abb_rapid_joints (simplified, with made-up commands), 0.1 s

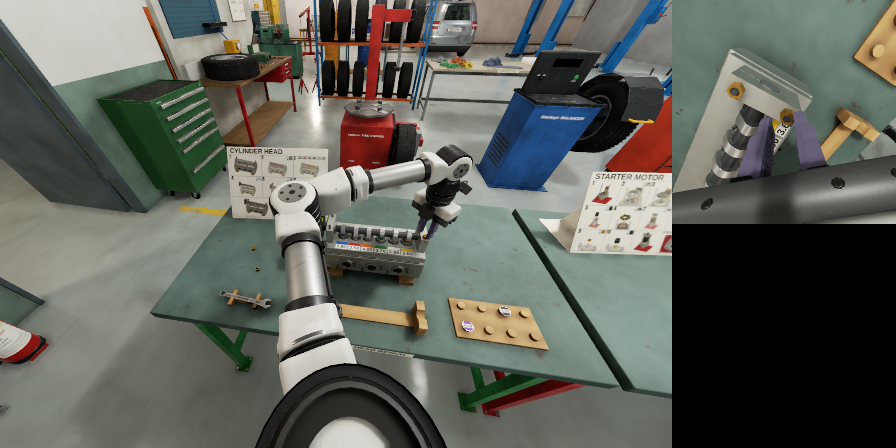R joints -28 94 85 95 85 94 159, 745 -185 1000, 0 -1 -100, -73 -68 1, 21. Torso joints 680. Base. Camera 252 11 1476, 71 10 -69, 14 -99 0
MoveAbsJ [-27.7,94.4,85.0,94.7,85.1,93.8,159.4], v10, fine, tool0;
g_MoveTo 21.3;
Set_torso [680.4];
Set_base [0.0,0.0,0.0];

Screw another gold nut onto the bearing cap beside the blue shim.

MoveAbsJ [-31.1,96.1,83.9,96.0,83.4,95.0,150.3], v200, fine, tool0;
g_MoveTo 32.3;
